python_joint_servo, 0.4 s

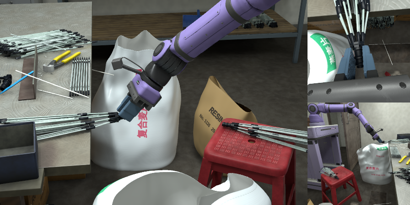R joints -25 88 -44 73 131 33 85, 1055 -57 726, 64 7 -76, 12 -99 1, 17. Camera 1104 1005 1299, -10 -88 -46, -99 12 0
arm.servo_j([-0.437, 1.530, -0.776, 1.279, 2.288, 0.568, 1.484])
arm.gripper.move(0.017)

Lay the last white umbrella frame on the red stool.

arm.servo_j([-0.436, 1.528, -0.774, 1.277, 2.279, 0.564, 1.489])
arm.gripper.move(0.072)
